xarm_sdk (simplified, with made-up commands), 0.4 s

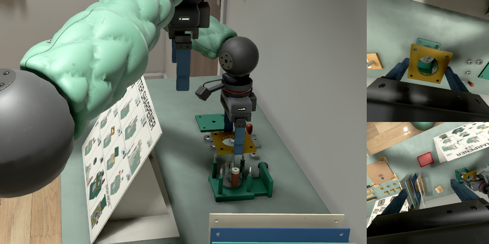R 722 -85 443, 0 0 -100, 0 100 0, 110. L 873 201 143, 0 0 -100, -9 100 0, 90. Camera 646 -1041 845, 8 88 -46, 100 -8 2
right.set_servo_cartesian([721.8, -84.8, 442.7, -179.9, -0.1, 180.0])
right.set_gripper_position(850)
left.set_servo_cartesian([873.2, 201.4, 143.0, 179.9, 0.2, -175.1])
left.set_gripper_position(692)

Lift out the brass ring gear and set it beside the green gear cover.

right.set_servo_cartesian([722.0, -84.5, 442.8, -179.9, -0.1, 180.0])
left.set_servo_cartesian([866.6, 251.0, 158.9, 179.9, 0.0, -175.1])
left.set_gripper_position(615)
